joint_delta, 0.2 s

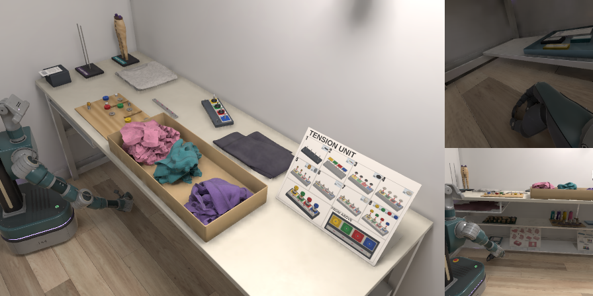R joints 38 13 -66 31 129 -53 -53, 487 30 23, -49 58 -65, 77 64 0, 15, tips 15 26 124, 15 68 125, 6 44 68, -10 41 61, -21 41 54. Torso joints 107. Base. Camera 366 -1907 1827, 33 73 -60, 91 -41 0

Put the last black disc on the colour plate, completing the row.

R501495502490500497494485t500504499i501497500m500500499r500500500l500500499 B500500500
